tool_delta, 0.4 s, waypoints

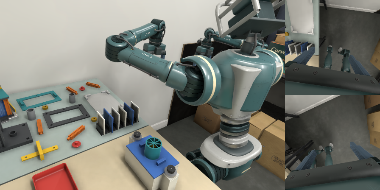R 445 415 1229, 0 100 0, 87 0 49, 110. L 90 365 971, 0 100 0, 87 0 50, 110. Base. Camera 613, 5 49 87, 99 -11 0

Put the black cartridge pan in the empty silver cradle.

R500500500 L500500500 B498512477
